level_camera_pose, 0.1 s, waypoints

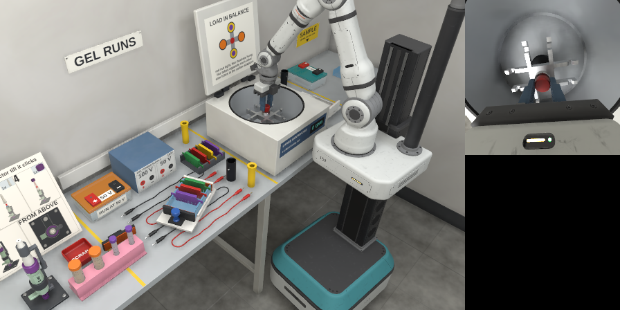R 144 949 1489, 0 100 1, 73 0 69, 30. Base. Camera 1117, 0 63 78, 100 0 0
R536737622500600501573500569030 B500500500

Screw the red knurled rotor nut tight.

R536737622500600501595500531000
